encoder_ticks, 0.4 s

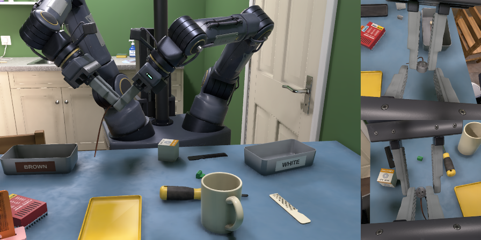R joints 42 3 24 100 26 73 82, 418 -247 1113, 24 67 -71, 94 -34 0, 15. L joints -19 53 38 66 -4 62 118, 426 -228 1101, -24 -66 -71, -94 34 0, 40. Torso joints 502. Base. Camera 1216 -346 1304, -90 31 -30, 32 95 0
2528,2081,2318,3181,2345,2878,2982,15,1827,2652,2483,2804,2003,2753,3386,40,502,0,0,2048

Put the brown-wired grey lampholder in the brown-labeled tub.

2528,2081,2318,3181,2345,2877,2982,0,1827,2652,2483,2804,2003,2753,3386,0,502,0,0,2048
